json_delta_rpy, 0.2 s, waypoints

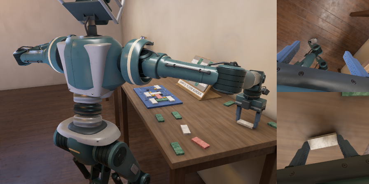R 310 -618 23, 0 0 -100, -41 -91 0, 69. L 293 411 151, 0 0 -100, 86 -50 0, 110. Base. Camera -614 -585 485, 81 47 -36, 49 -87 -3

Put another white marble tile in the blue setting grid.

{"right": {"position": {"x": 6.5, "y": 17.3, "z": 18.1}, "rotation": {"roll": 0.0, "pitch": 0.0, "yaw": -1.3}, "grip": 0.54}, "left": {"position": {"x": -0.3, "y": 0.4, "z": -0.1}}, "base": {"forward": -0.1, "left": 0.1, "turn_left": 0.0}}
